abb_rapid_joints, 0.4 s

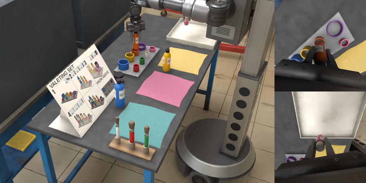R joints 106 39 -122 127 -65 -2 -117, 419 -270 173, 0 0 -100, -94 -34 0, 28. L joints 92 4 -115 64 -68 12 105, 608 95 128, 0 -1 -100, -73 -68 0, 35. Torso joints 803. Base. Camera -335 1678 1110, 40 -69 -60, -86 -51 0
T_ROB_R: MoveAbsJ [105.7,39.1,-121.8,126.6,-65.2,-2.5,-116.6], vmax, fine, tool0;
T_ROB_R: g_MoveTo 27.8;
T_ROB_L: MoveAbsJ [92.0,3.9,-114.5,64.3,-68.3,12.3,105.3], vmax, fine, tool0;
T_ROB_L: g_MoveTo 34.5;
Set_torso [802.8];
Set_base [0.0,0.0,0.0];

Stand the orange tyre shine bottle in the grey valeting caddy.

T_ROB_R: g_MoveTo 23.0;
T_ROB_L: MoveAbsJ [91.9,3.6,-114.8,63.2,-68.2,12.7,104.7], vmax, fine, tool0;
T_ROB_L: g_MoveTo 28.7;
